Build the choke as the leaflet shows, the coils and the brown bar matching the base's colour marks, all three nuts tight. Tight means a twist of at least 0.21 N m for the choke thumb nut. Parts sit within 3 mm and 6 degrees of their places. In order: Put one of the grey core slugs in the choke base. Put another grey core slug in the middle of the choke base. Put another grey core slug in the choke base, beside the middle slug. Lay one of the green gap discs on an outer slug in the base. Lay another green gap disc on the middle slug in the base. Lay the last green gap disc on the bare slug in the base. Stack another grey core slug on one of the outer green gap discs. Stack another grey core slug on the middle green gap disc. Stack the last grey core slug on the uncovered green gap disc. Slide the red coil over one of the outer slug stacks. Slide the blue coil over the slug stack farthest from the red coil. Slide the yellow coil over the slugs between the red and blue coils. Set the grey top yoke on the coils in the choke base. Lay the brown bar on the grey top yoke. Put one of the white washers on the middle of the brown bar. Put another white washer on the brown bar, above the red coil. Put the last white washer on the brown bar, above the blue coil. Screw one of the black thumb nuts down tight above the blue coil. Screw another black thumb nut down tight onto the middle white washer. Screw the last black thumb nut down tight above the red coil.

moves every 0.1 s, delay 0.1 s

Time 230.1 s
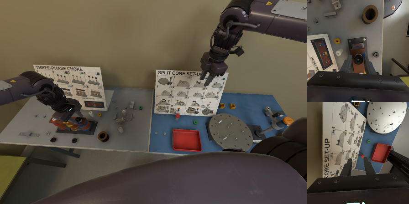C556 R562601345500600500524500403033e608523287 L394646317500600500472500404035e378539254

L500499498500450500500e499507500
L500499498501450500500
L500499499501450500500
L500500499500449500500
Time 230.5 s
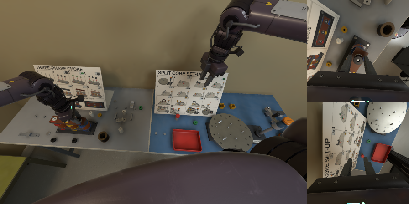C556 R562601345500600500524500403033e608523287 L394646317500600500542500409035e377543252

L500500499500449500500
L500499499500450500500
L500499499500450500500e501504502
L500499499500450500500
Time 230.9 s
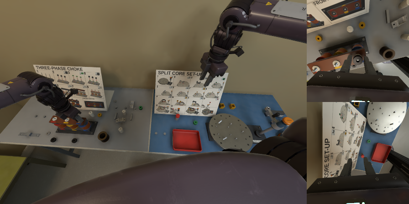C556 R562601345500600500524500403033e608523287 L394646317500600500594500466035e376547251

L501499499500450500500
L500500498500450500500
L500500499500449500500
L500499499500449500500
